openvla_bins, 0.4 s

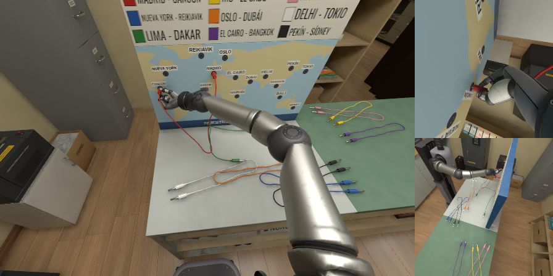R -180 -183 636, -71 -69 16, -49 64 59, 1, tips 8 32 103, 13 53 106, 6 38 53, -8 36 47. Base. Head -6 49. Camera 589, 0 -66 -75

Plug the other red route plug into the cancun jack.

128 127 129 128 128 128 0 128 128 128 128 128 128 128 128 128 128 128 128 128 128 128 128 128
